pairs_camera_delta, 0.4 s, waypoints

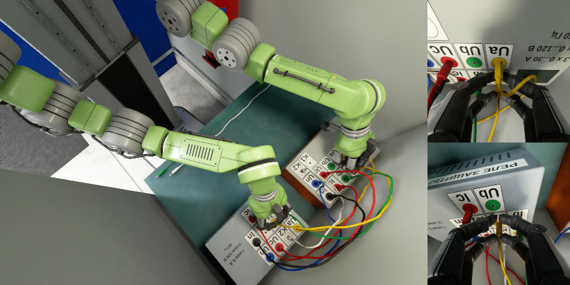R 165 210 574, 32 66 68, 84 -53 12, 1, tips 18 -10 145, 18 8 145, -18 10 145, -18 -10 145. L 412 62 605, 41 62 67, 74 -66 16, 2, tips 18 10 145, 18 -8 145, -18 -9 145, -18 9 145. Base. Camera 746, -6 -30 -95

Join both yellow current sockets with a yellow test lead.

R: position x=+0 y=+1 z=+2 rotation rx=+0.0 ry=+0.0 rz=-0.1 grip=+12 thumb thumb_x=+0 thumb_y=-5 thumb_z=+1 index index_x=+0 index_y=+7 index_z=+1 middle middle_x=+0 middle_y=+8 middle_z=+3 ring ring_x=+0 ring_y=-5 ring_z=+1 | L: position x=+2 y=+1 z=+2 rotation rx=+0.0 ry=+0.2 rz=-0.1 grip=+16 thumb thumb_x=+0 thumb_y=+9 thumb_z=+2 index index_x=+0 index_y=-7 index_z=+1 middle middle_x=+0 middle_y=-6 middle_z=+2 ring ring_x=+0 ring_y=+5 ring_z=+2 | base forward=+0 left=+0 turn_left=+0.0
